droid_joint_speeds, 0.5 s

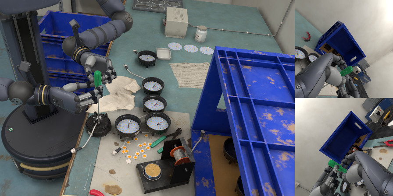R joints 47 41 -74 92 63 13 84, 594 -26 203, 9 100 0, 100 -9 0, 12, tips 16 33 124, 24 61 125, 7 59 125, -10 43 56, -22 42 51. L joints 39 19 -73 104 -45 -73 172, 589 -17 232, 79 -62 0, -62 -79 0, 21, tips 15 -30 123, 23 -66 125, 6 -66 124, -10 -40 64, -21 -40 58. Torso joints 699. Camera 1139 -360 743, -52 53 -67, 65 75 9

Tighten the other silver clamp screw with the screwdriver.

[0.00, 0.00, 0.00, 0.00, 0.00, 0.00, 0.00, 1.00, 0.000, 0.000, 0.000, 0.000, 0.000, 0.000, 0.000, 0.000, 0.000, 0.000, 0.000, 0.000, 0.000, 0.000, 0.000, -0.05, -0.02, 0.05, 0.01, -0.03, 0.03, -0.04, 1.00, 0.006, -0.072, -0.027, -0.004, 0.038, -0.012, -0.002, 0.039, -0.014, 0.000, 0.001, -0.012, 0.002, -0.002, -0.009, 0.001]
